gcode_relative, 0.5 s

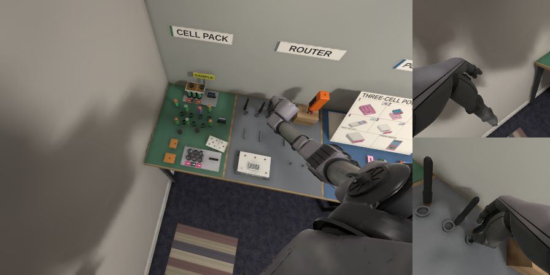R 363 -630 36, 0 1 -100, 61 -80 0, 24, tips 15 27 124, 22 66 125, 5 66 125, -11 40 66, -27 37 60. L 196 293 269, 22 -20 -96, -89 -45 -11, 96, tips 15 12 123, 26 -105 124, 5 -106 125, -16 -106 122, -40 -102 103. Base. Camera 202 -37 960, 27 -24 -93, -66 -75 0

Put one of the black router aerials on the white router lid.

T1 G91 G1 X-0.1 Y0.2 Z-0.8 A0.0 B0.0 C0.0 S13.0
T1 M100 (thumb) 0.0 5.0 -0.5
T1 M100 (index) -1.2 -6.2 0.1
T1 M100 (middle) 0.0 -6.1 0.0
